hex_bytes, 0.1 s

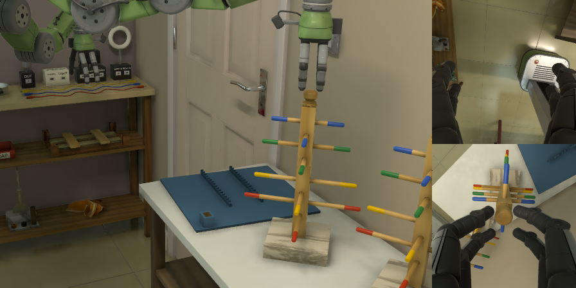R 210 313 1234, 1 100 -1, 15 1 99, 25, tips 18 -21 147, 18 20 146, -18 21 147, -18 -21 147. L -452 523 2068, 0 100 0, 55 0 -84, 126, tips 18 74 147, 18 -74 147, -18 -74 147, -18 74 147. Base. Camera 712, 1 35 94, 100 -3 0

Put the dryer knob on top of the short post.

8368047FC800800800DF9800800800800800800800800800800800800800800800800800800000800800800800800800800800800800800800800800800
